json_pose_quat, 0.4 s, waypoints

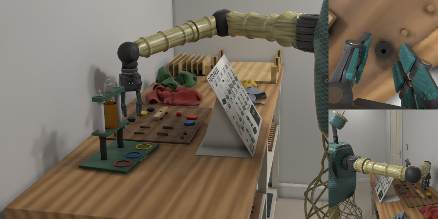R 594 -681 55, 0 0 -100, 97 -23 0, 43. Base. Camera 1359 1244 643, -41 -87 -27, -90 44 -4
{"arm": {"position": [0.594, -0.681, 0.055], "rotation": [0.001, 0.785, 0.620, 0.001], "gripper": 0.043}, "base": [0.000, 0.000, 0.000]}

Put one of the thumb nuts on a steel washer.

{"arm": {"position": [0.595, -0.683, 0.030], "rotation": [0.000, 0.784, 0.620, 0.002]}}
